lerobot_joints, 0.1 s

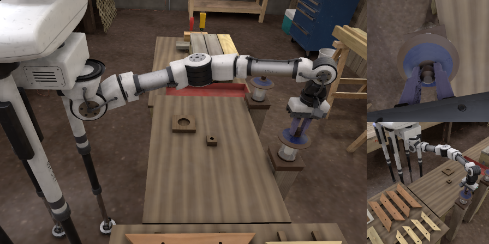R joints -17 102 88 41 -97 -100 67, 923 -49 176, 0 -1 -100, -100 3 0, 21. Torso joints 601. Base. Camera 481 -674 720, 7 77 -63, 100 -5 5
{"j1.pos": -17.1, "j2.pos": 101.5, "j3.pos": 88.3, "j4.pos": 41.4, "j5.pos": -96.8, "j6.pos": -99.7, "j7.pos": 66.7, "grip.pos": 19, "t1.pos": 601.1, "forward.pos": 0.0, "left.pos": 0.0, "turn_left.pos": 0.0}

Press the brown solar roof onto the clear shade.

{"j1.pos": -17.2, "j2.pos": 101.6, "j3.pos": 88.2, "j4.pos": 41.6, "j5.pos": -96.7, "j6.pos": -99.8, "j7.pos": 66.5, "grip.pos": 0, "t1.pos": 601.3, "forward.pos": 0.1, "left.pos": -0.2, "turn_left.pos": 0.0}
